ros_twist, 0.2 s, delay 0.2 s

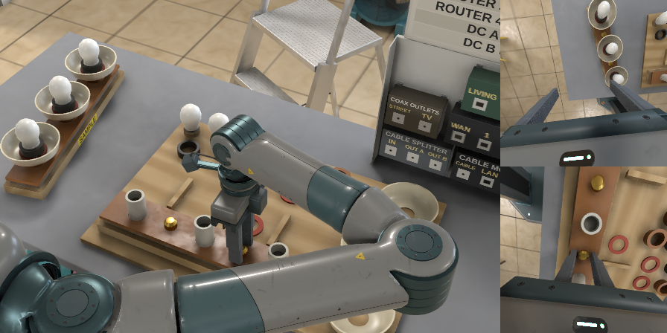R 453 -270 931, 0 0 -100, 100 1 0, 35. L 564 410 1205, 0 0 -100, 0 -100 0, 128. Base. Camera -264 -633 1917, 65 31 -70, 43 -90 -1

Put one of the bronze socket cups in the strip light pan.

right_twist: {linear: {x: 0.045, y: -0.014, z: 0.052}, angular: {x: 0.00, y: 0.00, z: 1.92}}
right_gripper: {position: 0.043}
left_twist: {linear: {x: 0.000, y: 0.000, z: 0.000}, angular: {x: 0.00, y: 0.00, z: 0.00}}
left_gripper: {position: 0.128}
cmd_vel: {linear: {x: 0.000, y: 0.000}, angular: {z: 0.00}}
